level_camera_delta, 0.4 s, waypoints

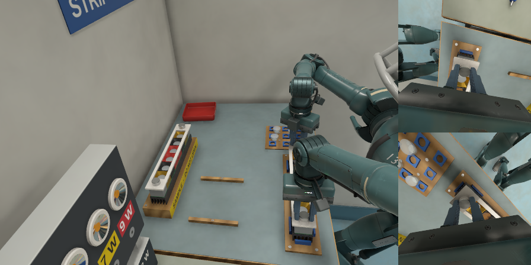R 256 619 794, 0 100 0, 69 0 -72, 24. L 191 620 498, 0 100 0, -98 0 22, 24. Base. Camera 715, -7 56 83, 99 12 0

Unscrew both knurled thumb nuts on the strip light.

R500500500500500500515 L500498501501501500515 B500500500
